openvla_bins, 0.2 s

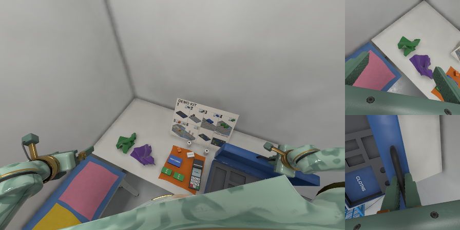R 449 206 609, 14 34 93, 37 -89 26, 10. L -360 136 493, -13 -5 99, 98 -15 13, 110. Base. Head -12 52. Camera 939, 0 -62 -78

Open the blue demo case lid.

136 111 138 126 127 129 16 128 128 128 128 128 128 255 128 128 128 128 128
